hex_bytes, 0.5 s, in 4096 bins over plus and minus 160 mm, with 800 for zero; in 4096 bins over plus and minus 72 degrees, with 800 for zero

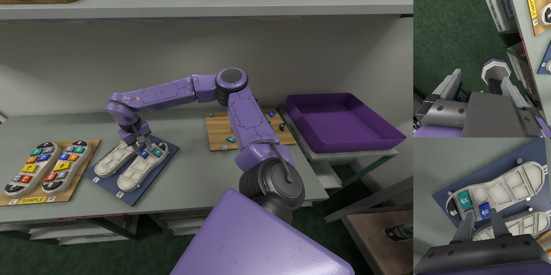R -259 493 380, 0 100 0, -67 0 -75, 39. L -546 286 -93, 0 100 0, 59 0 81, 94. Base. Head -54 48. Camera 1416, 0 75 67, 100 0 0

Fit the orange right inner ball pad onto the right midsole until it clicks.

8E340C7DA7FE7F8C0C94F800800800800800800000800800800800800
